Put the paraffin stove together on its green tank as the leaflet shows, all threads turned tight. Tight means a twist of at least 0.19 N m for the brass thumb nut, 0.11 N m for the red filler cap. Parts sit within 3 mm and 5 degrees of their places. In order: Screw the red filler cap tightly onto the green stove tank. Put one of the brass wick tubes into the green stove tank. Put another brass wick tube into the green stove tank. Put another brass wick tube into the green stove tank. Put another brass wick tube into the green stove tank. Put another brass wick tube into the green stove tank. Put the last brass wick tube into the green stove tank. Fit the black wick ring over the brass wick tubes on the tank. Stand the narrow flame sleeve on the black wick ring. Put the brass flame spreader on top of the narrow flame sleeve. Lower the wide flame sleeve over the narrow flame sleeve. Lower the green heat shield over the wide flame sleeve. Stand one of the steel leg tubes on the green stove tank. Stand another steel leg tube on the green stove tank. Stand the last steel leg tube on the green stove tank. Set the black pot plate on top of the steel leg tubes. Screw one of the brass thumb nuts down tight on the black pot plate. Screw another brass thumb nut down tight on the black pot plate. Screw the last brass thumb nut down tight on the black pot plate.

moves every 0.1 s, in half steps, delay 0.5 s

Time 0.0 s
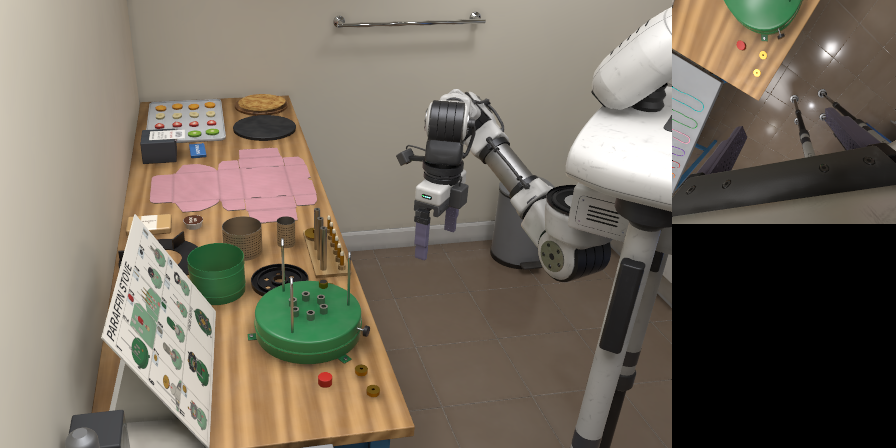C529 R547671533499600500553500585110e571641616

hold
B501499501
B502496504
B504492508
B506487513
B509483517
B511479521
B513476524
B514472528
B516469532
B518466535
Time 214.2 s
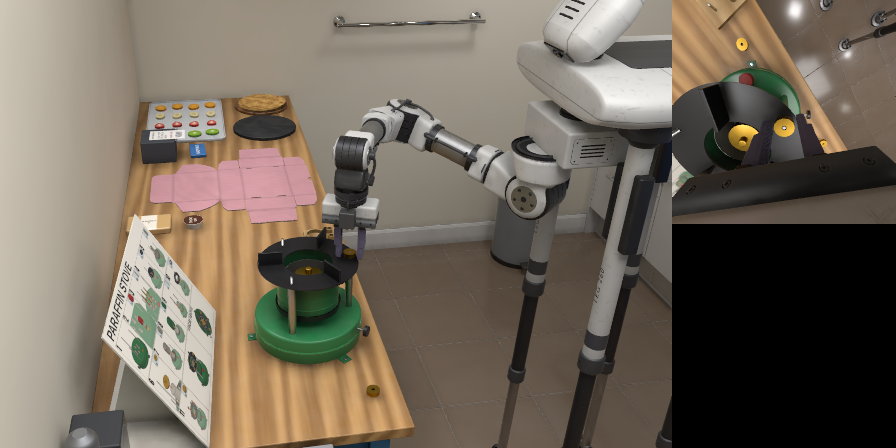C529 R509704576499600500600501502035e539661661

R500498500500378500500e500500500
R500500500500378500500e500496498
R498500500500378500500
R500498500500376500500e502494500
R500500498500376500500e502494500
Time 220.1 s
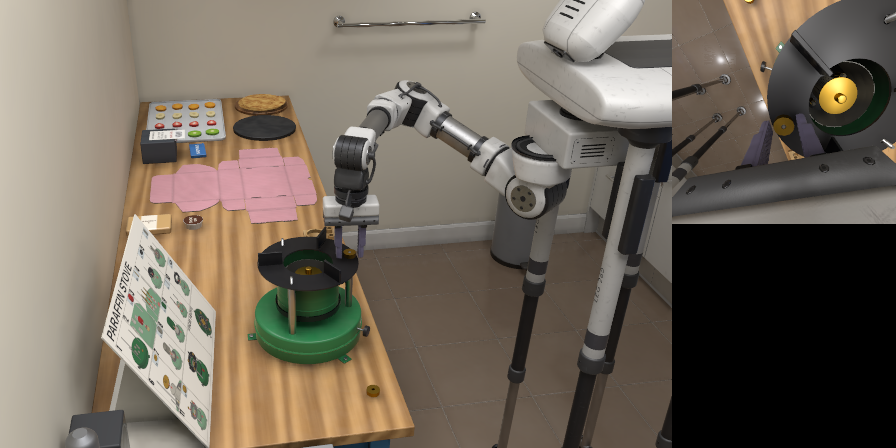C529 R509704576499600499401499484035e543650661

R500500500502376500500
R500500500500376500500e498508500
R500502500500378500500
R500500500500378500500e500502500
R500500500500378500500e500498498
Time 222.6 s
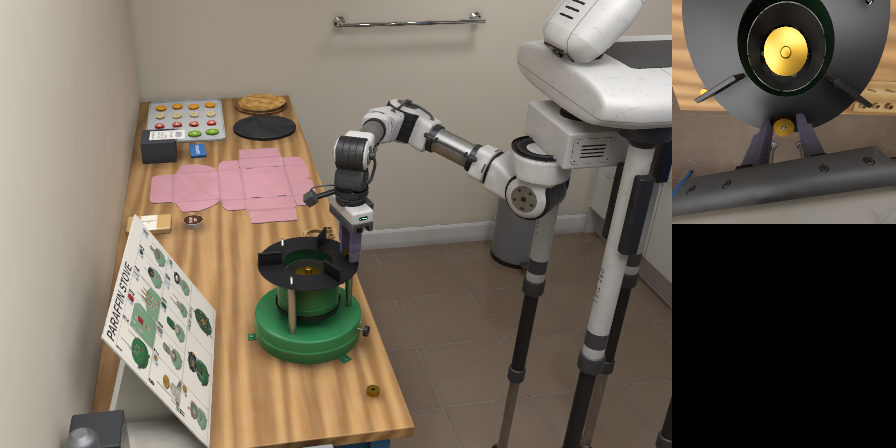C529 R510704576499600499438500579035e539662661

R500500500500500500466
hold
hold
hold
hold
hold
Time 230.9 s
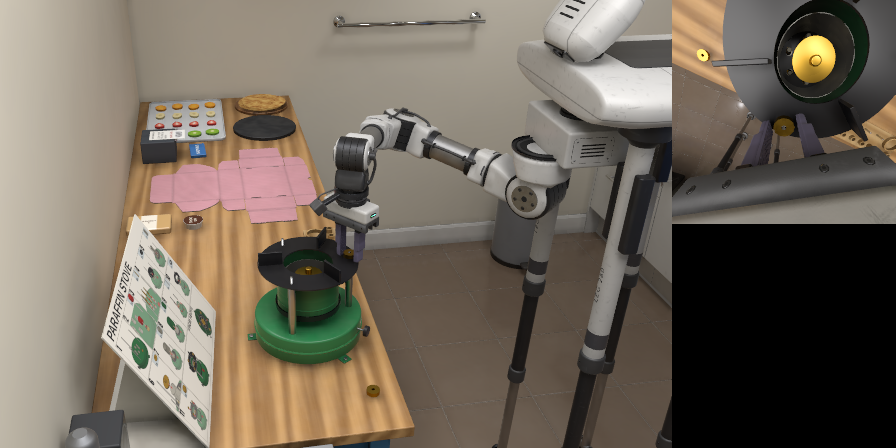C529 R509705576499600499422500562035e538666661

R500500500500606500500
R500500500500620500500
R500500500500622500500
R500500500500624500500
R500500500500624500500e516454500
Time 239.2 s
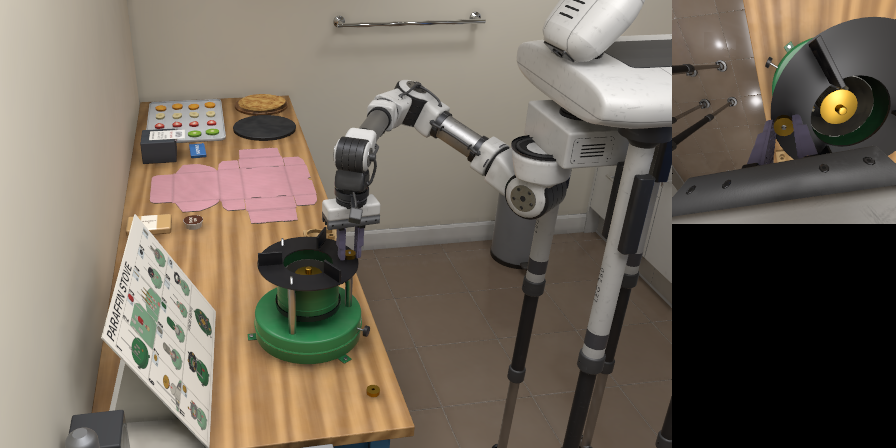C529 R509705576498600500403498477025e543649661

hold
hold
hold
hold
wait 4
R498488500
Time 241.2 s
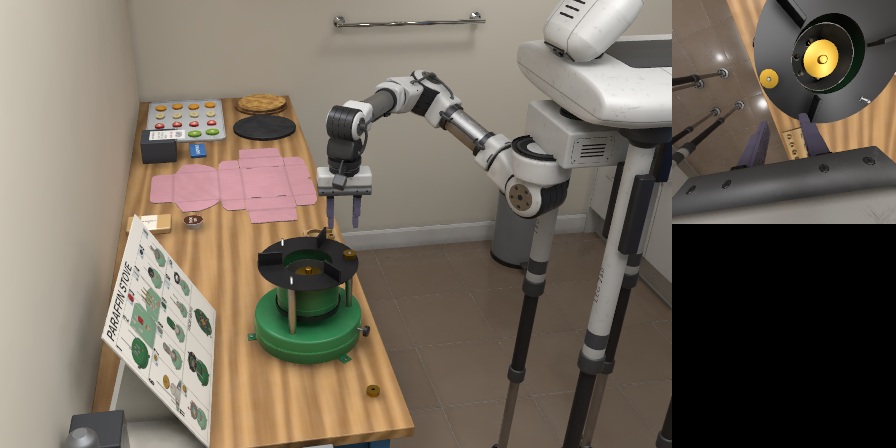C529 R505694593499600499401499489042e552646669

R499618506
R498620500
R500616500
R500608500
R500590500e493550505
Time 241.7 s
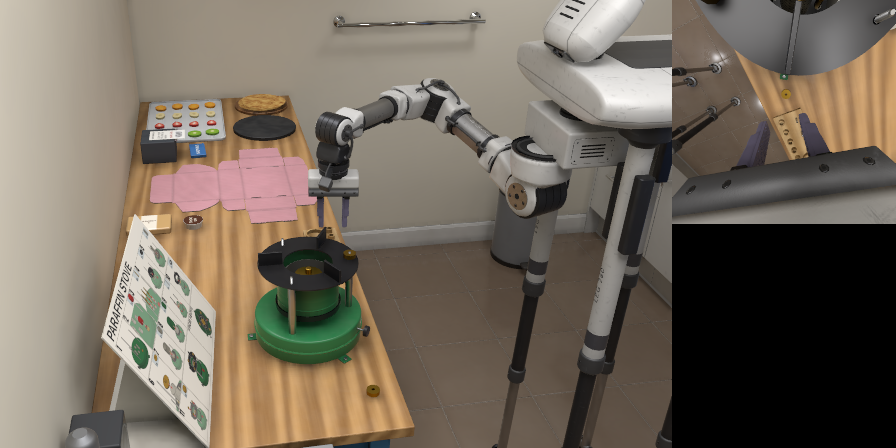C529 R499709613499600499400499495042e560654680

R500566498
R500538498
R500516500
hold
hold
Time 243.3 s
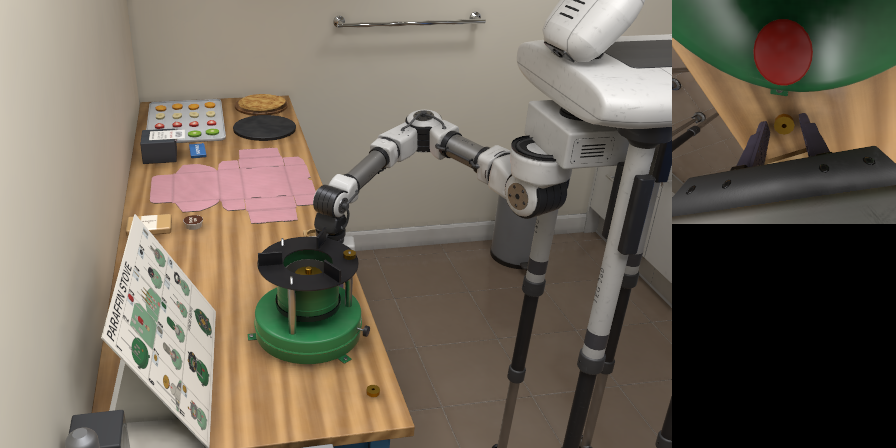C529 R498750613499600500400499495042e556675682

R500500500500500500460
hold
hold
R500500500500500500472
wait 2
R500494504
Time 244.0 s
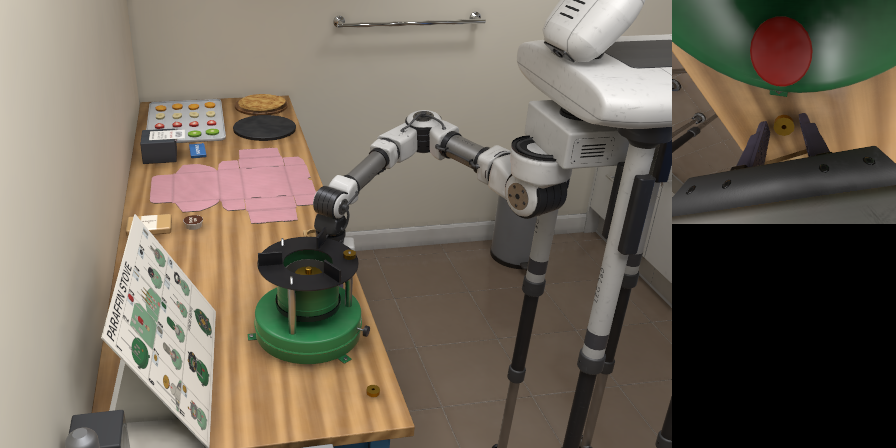C529 R498751613499600500400499496035e556675682

R503482510
R504460516
R506434519
R504410516
R503392508
R500382502
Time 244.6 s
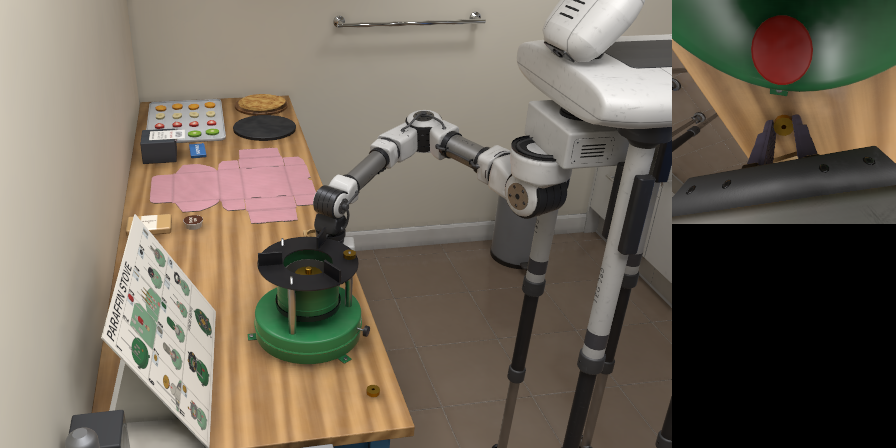C529 R498750614499600500400499496025e556675682

R500380498e509448493
R496388496500484500500
R491402491500456500500
R486420485500430500500
R484442482500414500500
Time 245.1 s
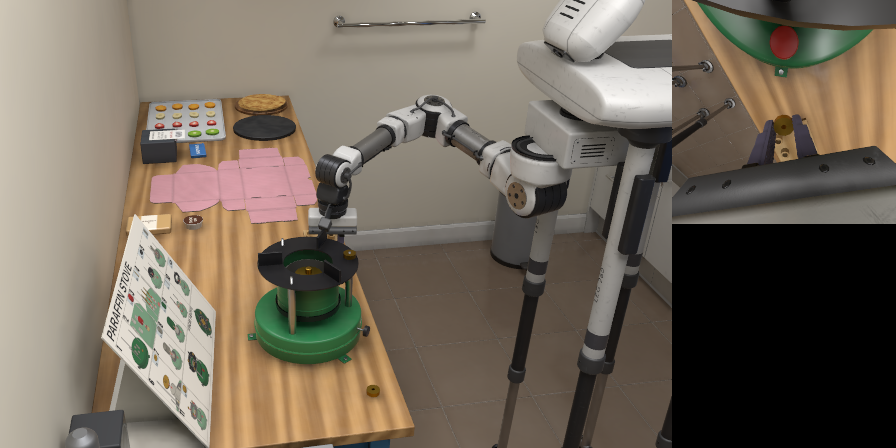C529 R499727617499600500400499496025e562663684

R482460480500404500500
R480472480500400500500
R480478480502400500500e467518480
R482482480502402500500e467520480
R482486480500402500500e477498478
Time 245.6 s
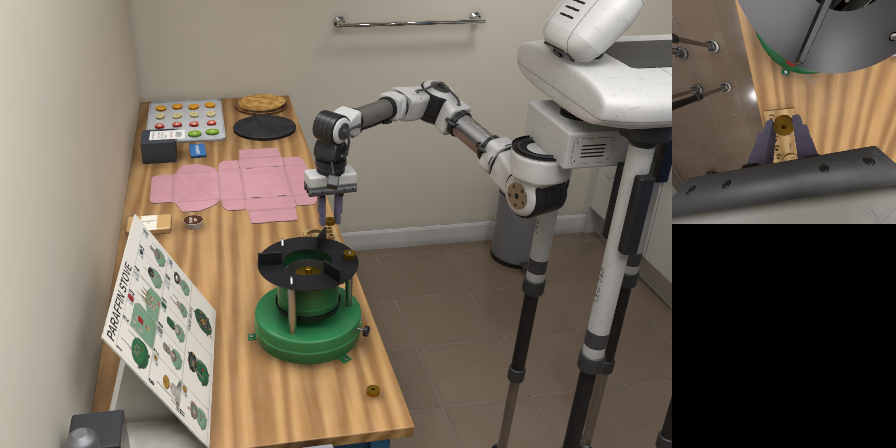C529 R497704614499600499410499456025e560655681

R480488480500402500500e484486480
R480490480500400500500e482494480
R480490480500400500500e478506480
R482494482500402500500e484490480
R482494480500402500500e486492481
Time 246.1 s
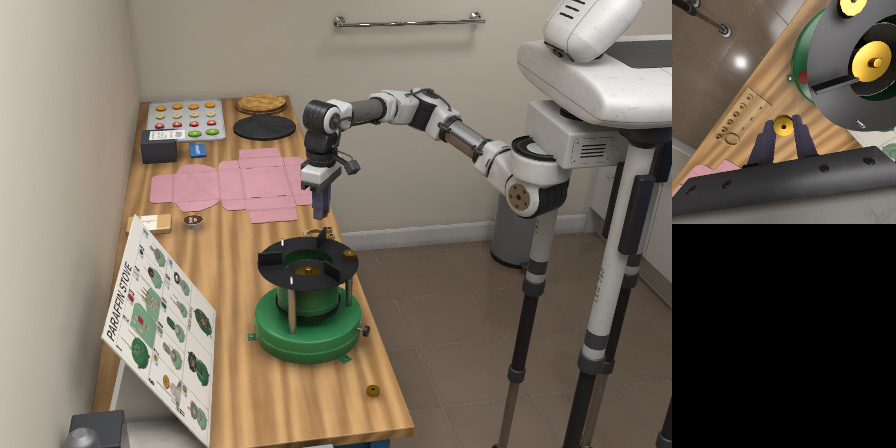C529 R492698609499600500475499403025e553658676

R482494480500402500500e482500480
R480496480500400500500e477510478
R480496482500400500500e486490479
R482496480498400500500e485488478
R482494480500402500500e484502480
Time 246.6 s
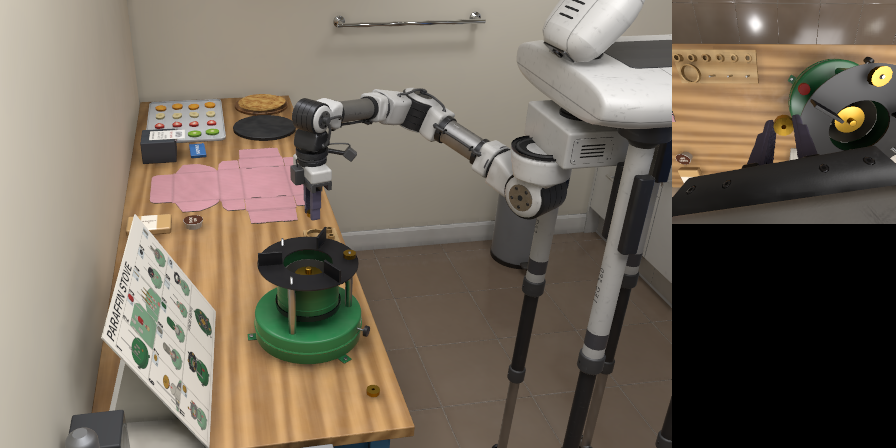C529 R487696604499600500556500417025e548656670

R482496480500400500500e477516478
R480496480500400500500e483496476
R480496480500400500500e489486477
R482496482500402502500
R482498480500402500500
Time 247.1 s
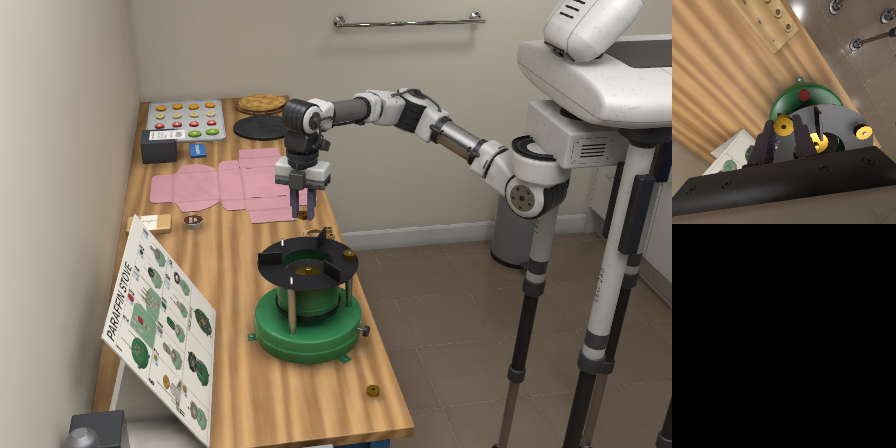C529 R483695599499600500599501488025e543656665

R480500480500402500500
R480498480500400500500e483498474
R482500482500400500500e489488477
R482502482500400500500e490496479
R482506480500402500500e485508478
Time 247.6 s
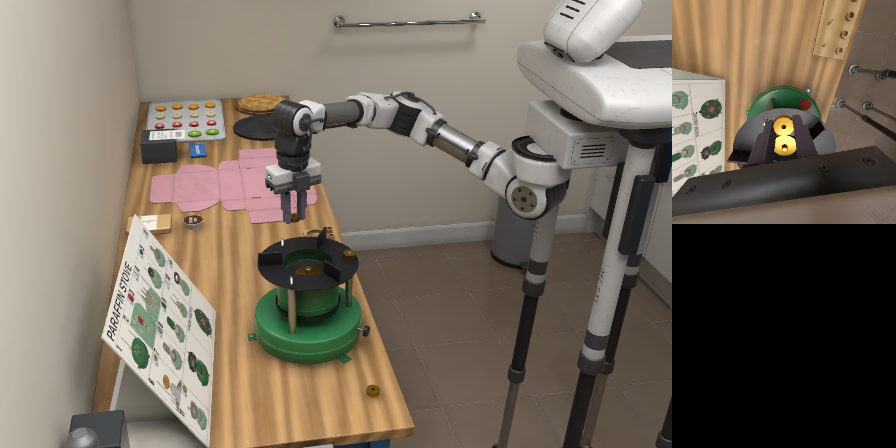C529 R478694595499600500574501567025e539657659

R482510480500404500500
R484514484500416500500
R488520487500436500500
R491518493500460502500
R496510496500480502500
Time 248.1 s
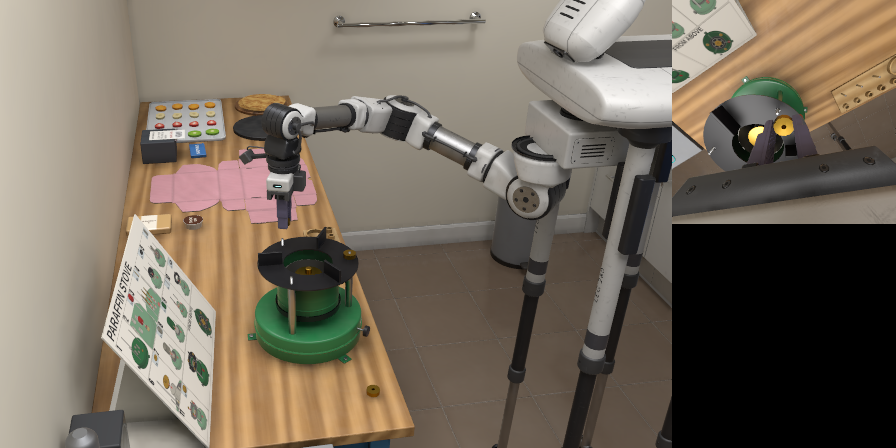C529 R473694590499600500497500600025e535657653

R500502498500494500500
R500500500
hold
hold
hold
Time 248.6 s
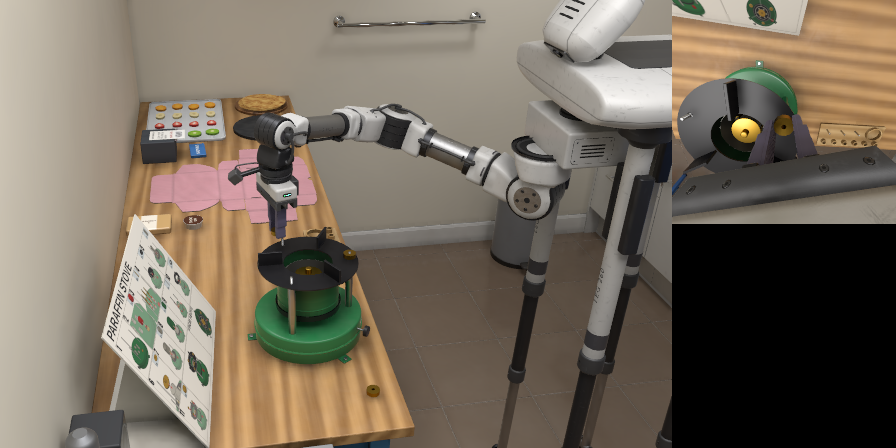C529 R470698587499600500451500587025e533660650

R506502503500498500500
R513504507500496500500
R513504509
R511504507
R506506503
R504508502
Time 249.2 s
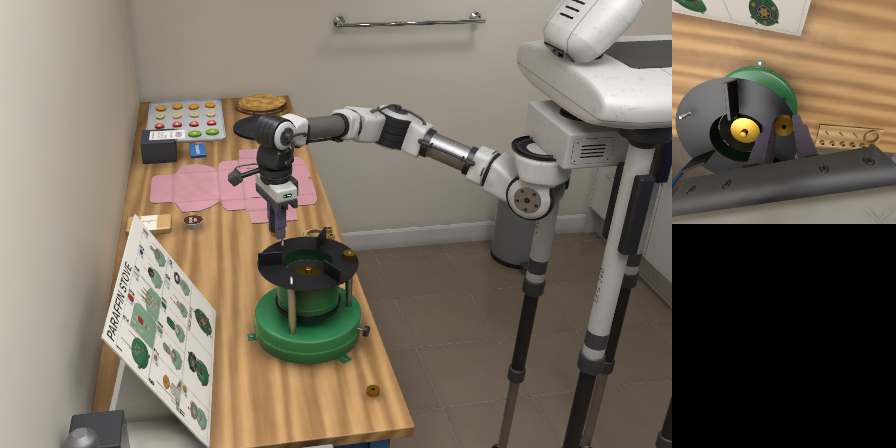C529 R470698587499600500450500587025e533660651

R500510502
R500510502
R500510500
R500508500
R500506500
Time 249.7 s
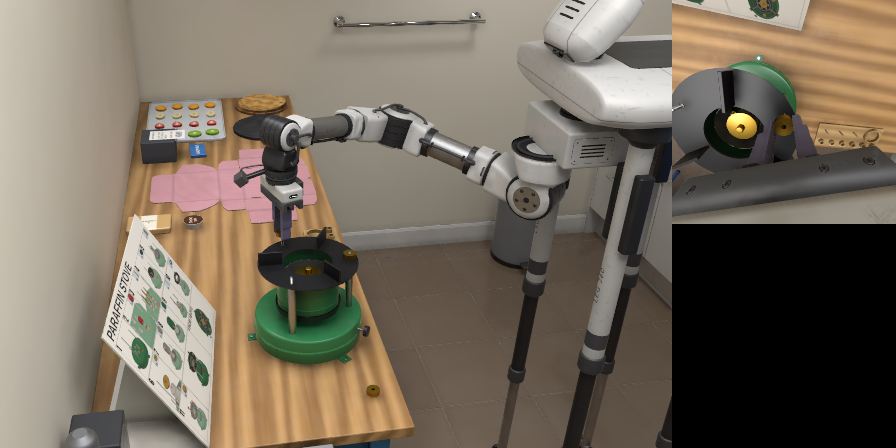C529 R473700588499600500449500586025e534661653

hold
hold
hold
R500508500
R500518500500506500500
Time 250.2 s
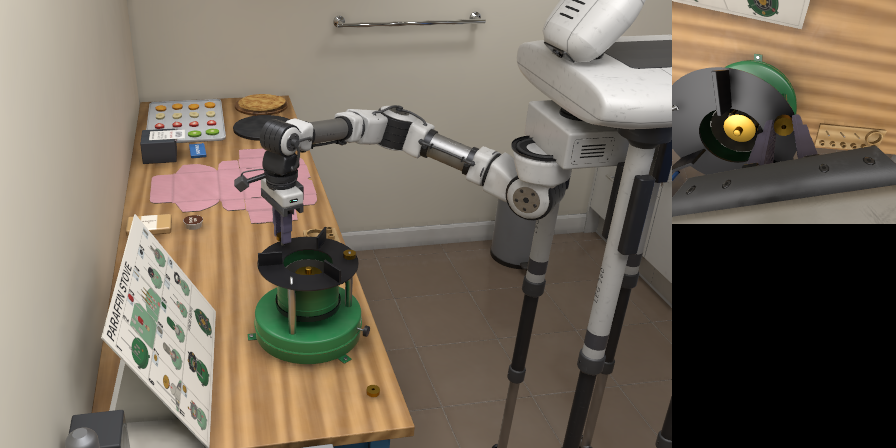C529 R473702589499600500449500586025e534662654

R500516500500546500500
R500506500500592500500
R500506500500620500500
R500506500500626500500
R500506500500626500500
R500506500498626500500
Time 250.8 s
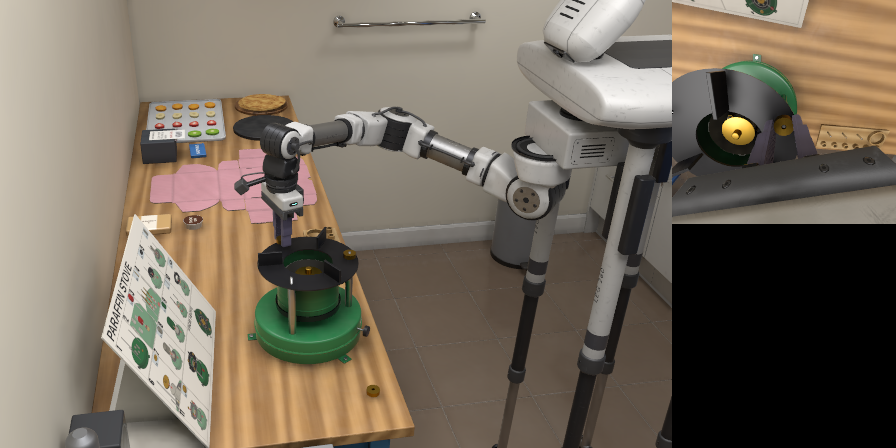C529 R473704589499600500458500591025e534663654

R500506500498626500500
R500506500500626500500
R500506500500626500500
R500506500500626500500
R500506500500626498500
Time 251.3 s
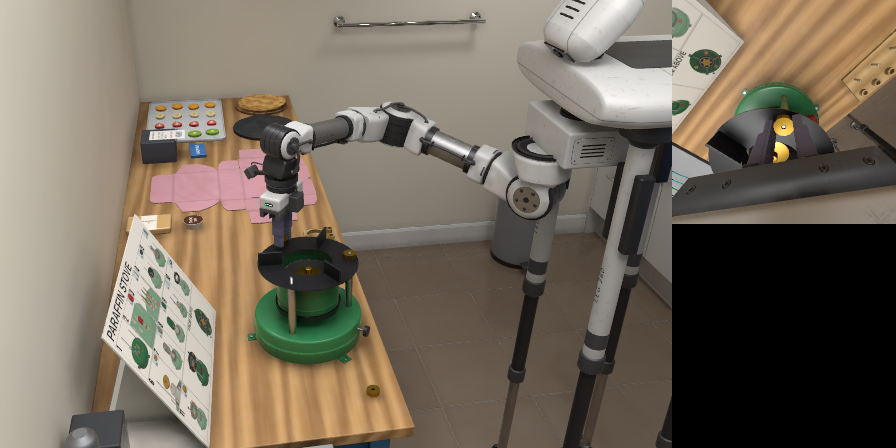C529 R473704588499600500549501587025e535660654

R500506500500626498500
R500506500500626500500
R500506500500626500500
R500506502500626500500
R500506502500626500500e502496502
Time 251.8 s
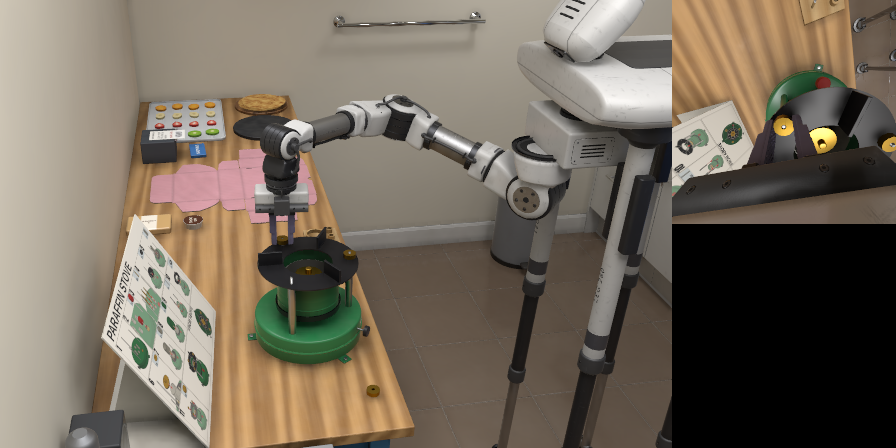C529 R473704588499600500600501499025e536656654

R500506502500626500500
R500506500498626500500e502494500
R500506500500626500500e498506500
R500506500500626500500
R500506500498626498500e498508504
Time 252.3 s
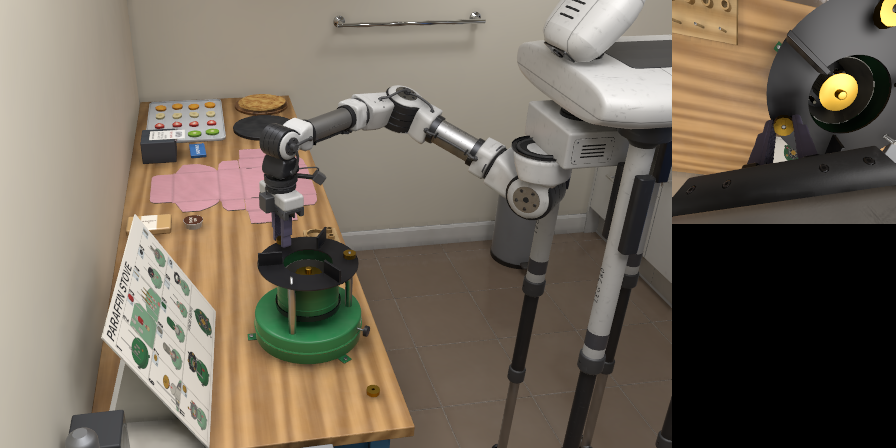C529 R472704588499600500537500407025e538650653

R500506500498626500500e498508504
R500506500500626500500
R502506500500626500500e502496500
R502506500500626500500e500506504
R500506500500618500500
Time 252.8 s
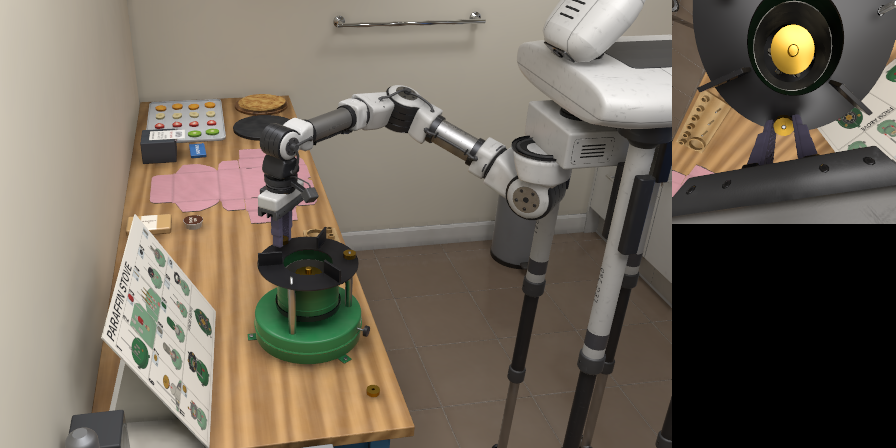C529 R473704588499600499436499423025e538650653

R500506500500578500500
R500506500500534500500
hold
hold
R500506500500500500510
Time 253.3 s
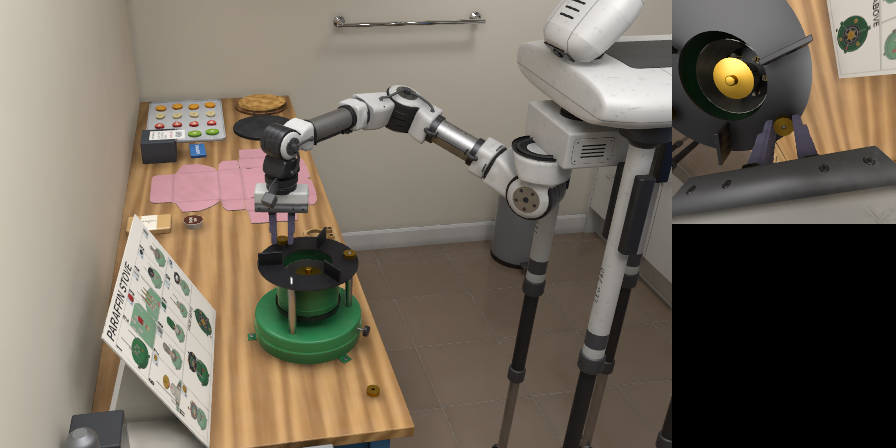C529 R473704589498600500400498509025e538650653

hold
hold
hold
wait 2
R500498500500492500500
R500500500500454500500
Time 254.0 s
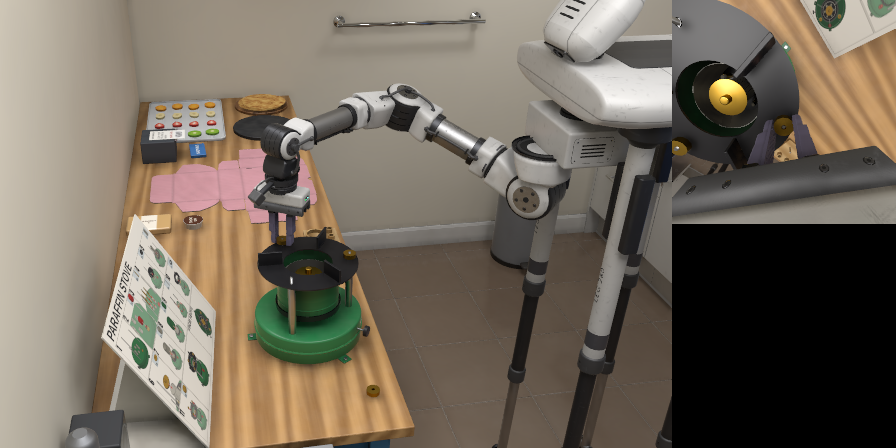C529 R473704589498600500405499533025e538649653

R500500500500410500500
R500500500500384500500
R500498498500378500500
R500500500500378500500
R500500498500376500500
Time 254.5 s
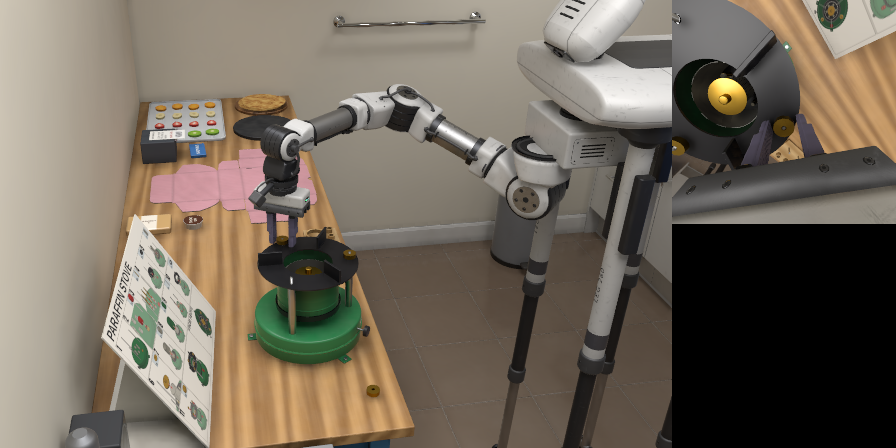C529 R473705589499600500402499522035e538650653

R500500500500376500500
R500498498500376500500
R500500500502378500500e492524499
R500500500502378500500
R500502500500378500500
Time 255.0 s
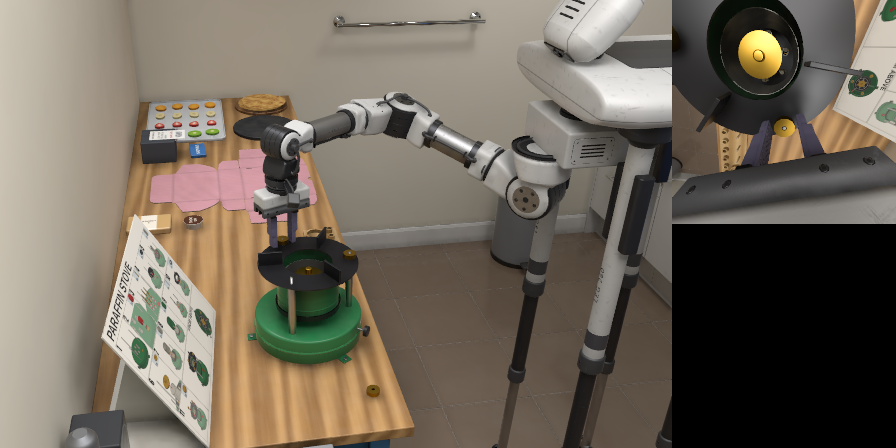C529 R473705589499600499424498436035e537654654

R500500500500378500500
R500500500500378500500
R500498500500376500500
R500498500500376500500
R500500500500378500500
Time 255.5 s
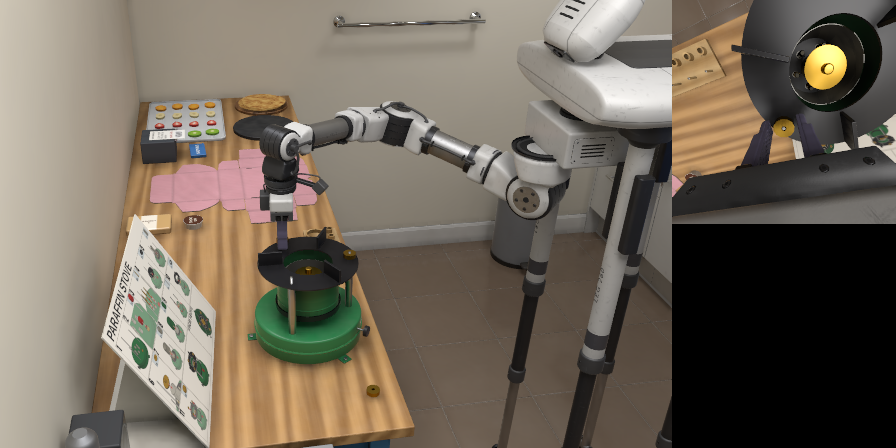C529 R473704588499600500519500402035e535660654

R500500500500378500500e500498500
R500500500500378500500e502490500
R500498500500378500500
R500500500500378500500
R500500500500376500500
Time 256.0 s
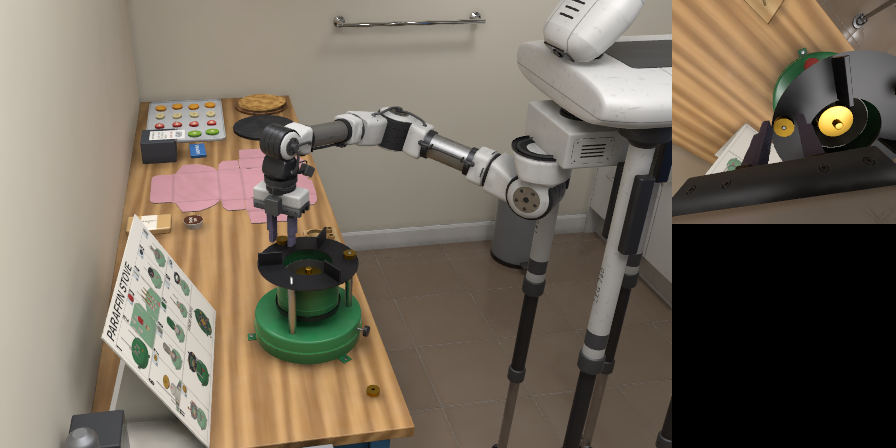C529 R473704588499600500595501468035e534663654

R500500500500376500500e498504498
R500498500500376500500e502486498
R500498500500378500500
R500498500500378500500
R500500500500386500500
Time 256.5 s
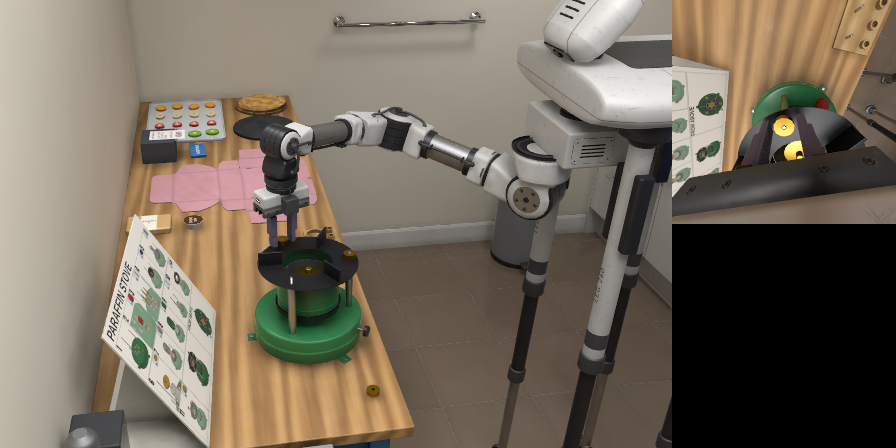C529 R473704588499600499567501574035e534664654

R500500498502424500500
R500500500502468500500
R500500500500494500500
hold
hold
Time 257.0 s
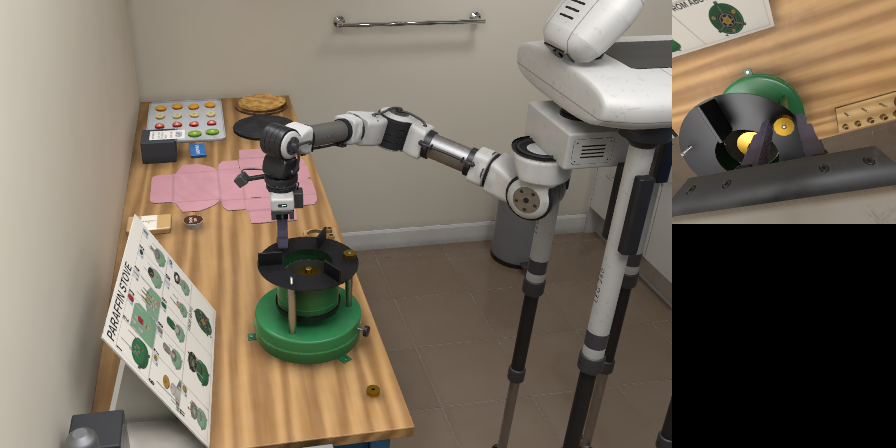C529 R473704588499600499470501595035e534664654

R500500500500500500466
hold
hold
hold
hold
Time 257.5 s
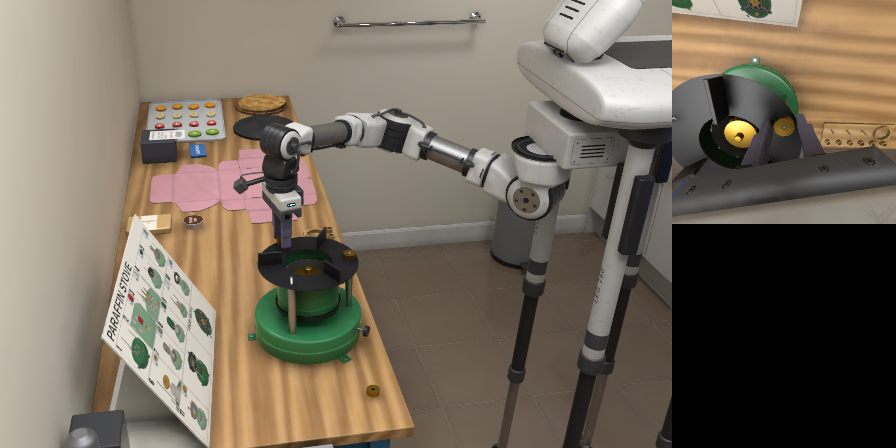C529 R473704588499600499456500590035e534664654

hold
R500500500500526500500
R500500500500570500500
R500500500500606500500
R500500500500620500500
R500500500500624500500
R500500498500624500500
